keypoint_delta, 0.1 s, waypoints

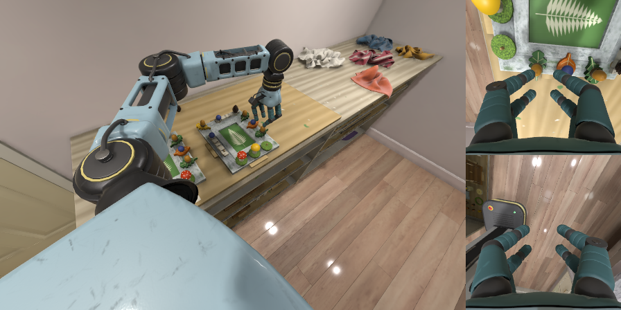R 460 373 -183, 0 100 0, 82 0 -58, 40, tips 18 -28 131, 19 28 131, -19 28 131, -19 -28 131. L 121 402 474, -1 100 0, -63 0 78, 26, tips 19 22 131, 19 -20 131, -19 -20 131, -19 20 131. Base. Head 46 53. Camera 1342, 0 80 60, 100 0 0

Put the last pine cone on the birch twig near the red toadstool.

R500500499503500498496500504t500500500i500500500m500500500r500500500 L413495539495501508508501492t500504500i500494500m500494500r500506500 B500500500 E495500
